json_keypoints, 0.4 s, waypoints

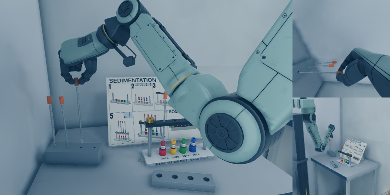R 667 257 284, 65 6 -76, 4 99 12, 0, tips 20 42 148, 22 69 150, 8 53 77, -14 48 70. Base. Camera 57 292 394, 88 -39 -27, -40 -92 2
{"arm": {"points": [589.1, 250.0, 375.0, 666.2, 247.3, 282.5, 667.1, 267.2, 284.9], "thumb": [19.8, 42.3, 147.9], "index": [21.6, 68.9, 149.8], "middle": [8.4, 53.1, 77.2], "ring": [-13.7, 48.0, 70.1]}, "base": [0.0, 0.0, 0.000]}

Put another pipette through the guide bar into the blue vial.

{"arm": {"points": [588.0, 245.8, 380.7, 665.1, 242.4, 288.2, 666.1, 262.2, 290.6], "thumb": [20.7, 50.5, 145.8], "index": [23.0, 60.9, 147.3], "middle": [8.3, 53.0, 77.3], "ring": [-13.7, 46.0, 70.1]}, "base": [-0.1, 0.0, 0.000]}
